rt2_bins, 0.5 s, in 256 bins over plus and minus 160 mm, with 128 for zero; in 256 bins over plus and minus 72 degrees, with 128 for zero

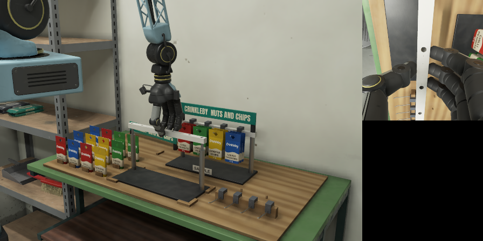R 598 152 215, 5 1 -100, 96 28 5, 14, tips 0 -20 175, 30 17 177, 0 17 177, -30 17 178. Camera -186 -925 614, 60 75 -26, 78 -62 0

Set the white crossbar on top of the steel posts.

0 128 128 119 128 128 128 254 128 128 128 128 128 128 128 128 128 128 128 128
